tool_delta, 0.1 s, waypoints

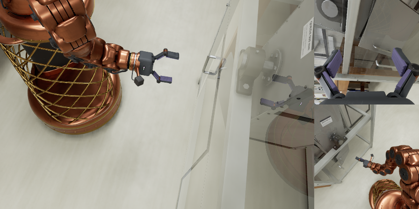R 93 676 475, 99 11 -10, -14 95 -28, 96. Camera 1421, 4 90 44, 100 -4 0

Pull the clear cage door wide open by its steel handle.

R453517515488495454500
